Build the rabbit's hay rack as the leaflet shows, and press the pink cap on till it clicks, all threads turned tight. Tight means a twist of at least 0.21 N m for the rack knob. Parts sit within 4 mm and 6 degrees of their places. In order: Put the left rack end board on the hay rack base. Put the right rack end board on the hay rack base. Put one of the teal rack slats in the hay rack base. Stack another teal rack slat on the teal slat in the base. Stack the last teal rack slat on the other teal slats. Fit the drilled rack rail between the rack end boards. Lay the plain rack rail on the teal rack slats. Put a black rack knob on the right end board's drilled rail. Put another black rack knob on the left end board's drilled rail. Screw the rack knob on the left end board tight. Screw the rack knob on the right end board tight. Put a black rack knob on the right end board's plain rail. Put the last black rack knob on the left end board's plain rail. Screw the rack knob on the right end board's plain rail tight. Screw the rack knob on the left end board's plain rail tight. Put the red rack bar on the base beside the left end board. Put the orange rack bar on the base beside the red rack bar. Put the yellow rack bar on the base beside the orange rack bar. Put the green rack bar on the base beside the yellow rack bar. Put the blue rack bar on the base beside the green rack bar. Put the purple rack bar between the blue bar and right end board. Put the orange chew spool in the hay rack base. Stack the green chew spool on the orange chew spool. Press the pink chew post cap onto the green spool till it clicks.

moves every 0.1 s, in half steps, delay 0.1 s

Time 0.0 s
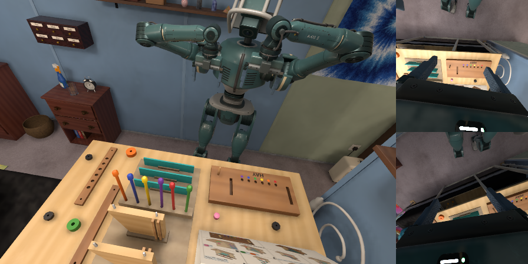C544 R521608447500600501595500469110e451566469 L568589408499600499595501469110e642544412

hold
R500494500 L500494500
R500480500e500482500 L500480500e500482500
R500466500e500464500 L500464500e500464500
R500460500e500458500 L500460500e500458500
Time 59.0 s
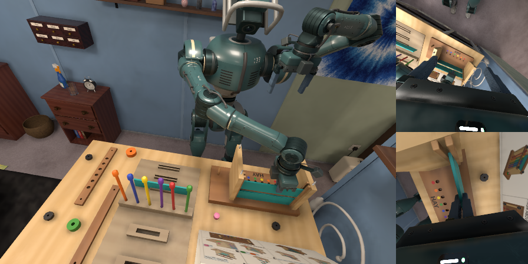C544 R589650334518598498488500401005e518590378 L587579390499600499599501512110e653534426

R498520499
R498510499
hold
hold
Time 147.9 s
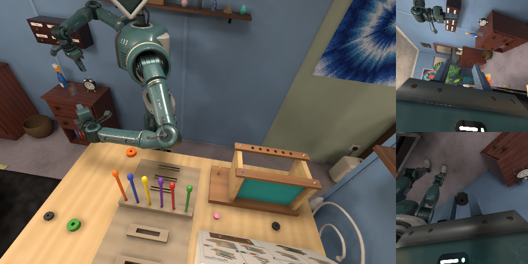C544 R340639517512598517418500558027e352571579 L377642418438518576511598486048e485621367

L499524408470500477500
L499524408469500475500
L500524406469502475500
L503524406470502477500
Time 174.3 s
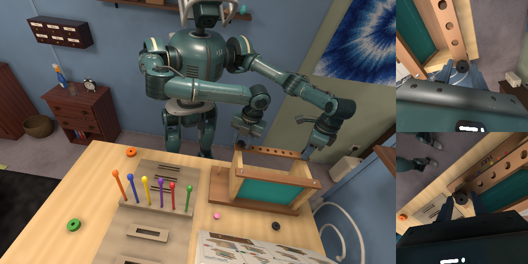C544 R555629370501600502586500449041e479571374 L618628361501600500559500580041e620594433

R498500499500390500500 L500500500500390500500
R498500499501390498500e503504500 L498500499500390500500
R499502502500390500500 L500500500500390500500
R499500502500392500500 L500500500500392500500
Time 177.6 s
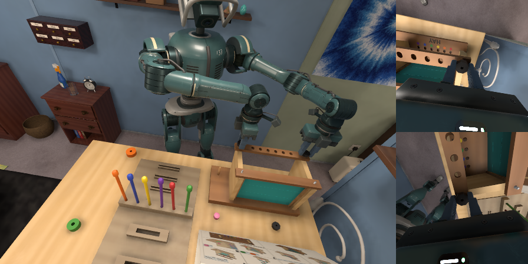C544 R555629369501600500481500402027e479567375 L618628361500600500596500472027e621592434

R498500499502612501500 L501500498498610499500
R498502499502610501500 L501500498500610500500
R498502499502610501500 L500500500500612497500
R498500499502612501500 L500500500498612499500
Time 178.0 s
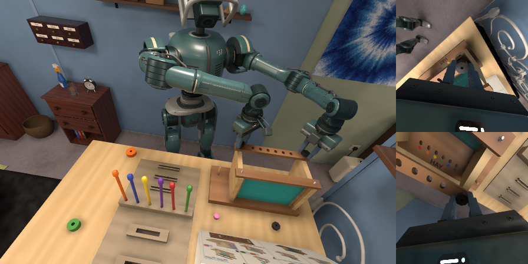C544 R554629369500600500414500449027e480563376 L618628361499600500543500410027e622590434

R497500500502612501500 L501500498500610500500
R499500502500610500500 L501500498500608500500
R499500502500610500500e509478512 L500500500498610499500e503490502
R499500502502608501500 L500500500498610499500
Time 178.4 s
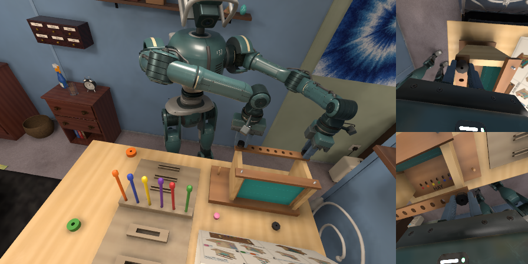C544 R554629369499600500405499532027e481560377 L618628361500600500461500408027e622590434

R500500500502610501500 L500500500500612500500
R500500500502606501500 L500500500500606500500
R499500502500588500500 L500498500500588500500
R499500502500564500500 L500498500500562500500
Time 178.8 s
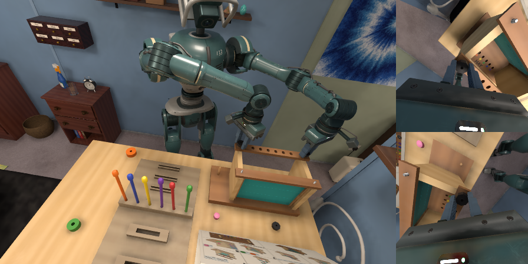C544 R554629369498600501450498586027e483556380 L618628361500600500410500457027e622588434

R500498500500532500500 L500498500500532500500
R500498500500510500500
hold
hold
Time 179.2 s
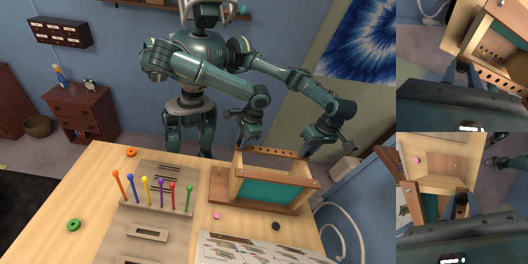C544 R554629369498600501478498597027e483554381 L618628361500600501401500485027e622588434

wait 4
R500498500500500500514 L499498502500500500514
hold
hold
hold
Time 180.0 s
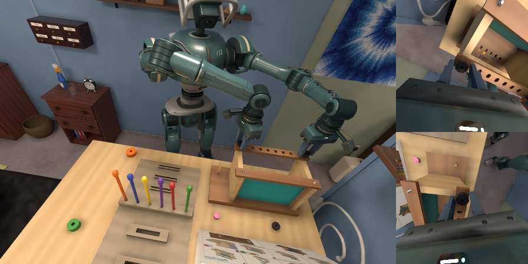C544 R554629369498600501478498597034e483554381 L618628361500600501401500485036e622588434

R500500500500488500500 L502500501500488500500
R500500500500464500500 L502500501500466500500
R500500500500436500500 L500500500500438500500e502496504
R500500500500410500500 L498502499500410500500
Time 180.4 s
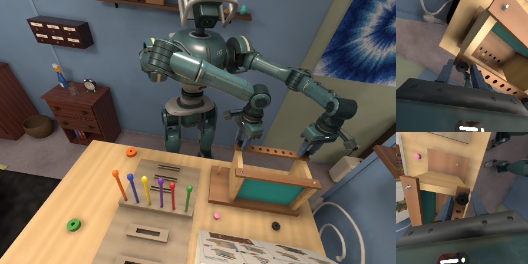C544 R554628369498600501465498594041e483555380 L618628362500600500404500473041e622588435

R500500500500396500500 L501500498498394499500
R501500498498392499500 L500500500500390500500
R501502498498390499500 L500500500500390500500
R501500498500390500500e496514492 L500500500500390500500
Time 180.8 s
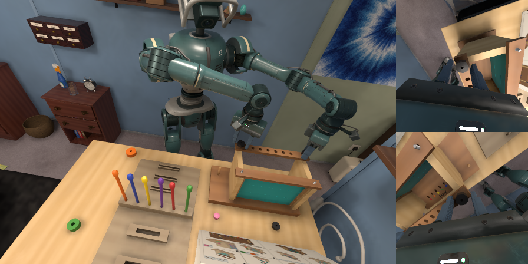C544 R554628369499600500411499545041e482559378 L618628362500600500448500414041e622589435

R501500498500390500500 L500500500500390500500
R503500500500390500500 L500500500500390500500
R502502501500390500500 L500500500500390500500e500502500
R500500500501388498500 L500500500500388500500
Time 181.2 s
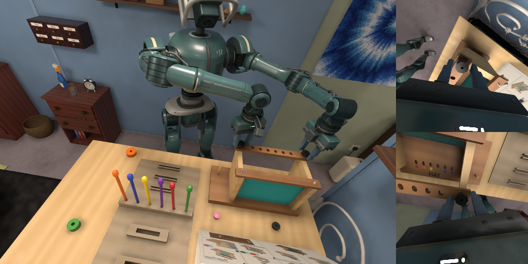C544 R554628369499600500404499473041e481562376 L618628362500600500519500402041e622590434

R500500500501390498500 L500500500500390500500
R502500501498388499500 L500500500500388500500
R502500501498390499500 L501500498500390500500e498502499
R502500501500390500500 L500500500500390500500
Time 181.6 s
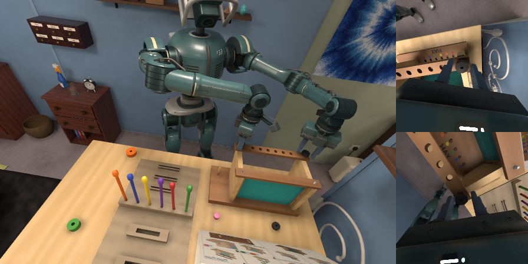C544 R555629369501600500466501406041e480566375 L618628361500600499591500459041e622591434

R500500500500390500500 L500500500500390500500
R499500502501390498500 L498500499500390500500
R499500502501390498500e497510498 L500500500500390500500
R499500502498390499500 L500500500500390500500e500500500
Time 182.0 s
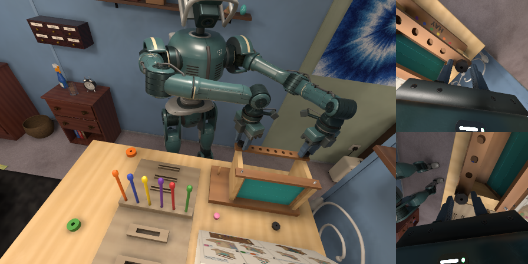C544 R555628370501600502548501412041e479570374 L618628361500600500591500541041e621593434

R500500503498390499500 L502500501500390500500
R499500502500392500500 L502498501498390499500
R500500500500390500500 L500500500500388500500
R500500500500390500500 L500500500500392500500
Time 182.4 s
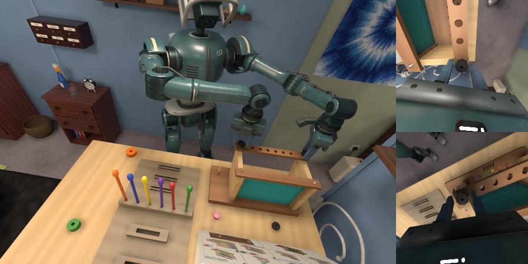C544 R555628370501600502598500478041e479572373 L619628362501600500529500596041e621594434

R500500500500388500500 L500500500500390500500
R497502500500390500500e500502500 L497500500500390500500e500498503
R497500500500402500500 L499500502500402500500
R498500499500424500500 L500500500498424499500e503496502
